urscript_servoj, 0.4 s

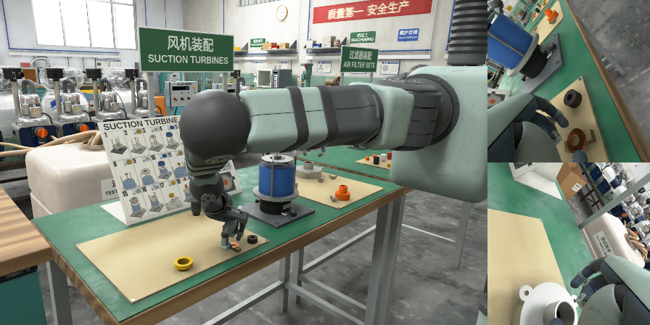R joints 105 47 49 67 26 -22 -84, 627 -345 86, 0 0 -100, 87 48 0, 27, tips 13 12 91, 13 66 92, 5 36 62, -8 33 55. L joints 95 73 59 111 33 -12 -122, 405 258 10, 1 0 -100, -35 94 0, 20, tips 14 -16 91, 14 -62 92, 6 -36 62, -8 -34 55. Torso joints 743. Base. Camera -164 769 416, 70 -67 -26, -69 -73 1
servoj([1.8357, 0.8266, 0.8526, 1.1627, 0.4493, -0.3794, -1.4631]) # right
rq_move(170) # right
set_thumb([0.013, 0.012, 0.091]) # right
set_index([0.013, 0.066, 0.092]) # right
set_middle([0.005, 0.036, 0.062]) # right
set_ring([-0.008, 0.033, 0.055]) # right
servoj([1.6549, 1.2736, 1.0364, 1.9430, 0.5847, -0.2147, -2.1292]) # left
rq_move(191) # left
set_thumb([0.014, -0.016, 0.091]) # left
set_index([0.014, -0.062, 0.092]) # left
set_middle([0.006, -0.036, 0.062]) # left
set_ring([-0.008, -0.034, 0.055]) # left
set_torso([0.743])
set_base([0.000, 0.000, 0.0000])

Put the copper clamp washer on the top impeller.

rq_move(169) # right
set_middle([0.005, 0.036, 0.061]) # right
set_ring([-0.008, 0.034, 0.055]) # right
servoj([1.6427, 1.2656, 1.0281, 1.9366, 0.5666, -0.2037, -2.1369]) # left
rq_move(190) # left
set_index([0.014, -0.063, 0.092]) # left
set_ring([-0.008, -0.034, 0.056]) # left
set_base([0.000, 0.000, 0.0002])
